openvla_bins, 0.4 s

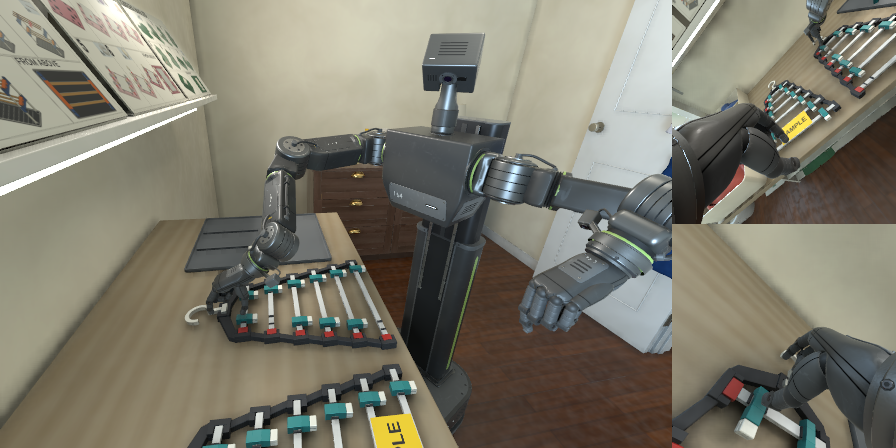R -245 195 687, -17 90 40, -97 -8 -24, 36, tips 13 6 105, 13 72 105, 6 37 62, -9 34 55, -18 33 50. L 289 141 430, -3 91 42, 99 -4 16, 14, tips 12 -21 105, 13 -58 105, 6 -36 62, -8 -34 55, -18 -33 50. Base. Camera 523, 4 -91 -42

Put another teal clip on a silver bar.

127 115 139 128 129 126 119 127 128 128 128 128 128 128 128 128 128 128 128 128 128 128 128 128 128 128 128 128 43 128 128 128 128 128 128 128 128 128 128 128 128 128 128 128 128 128 128
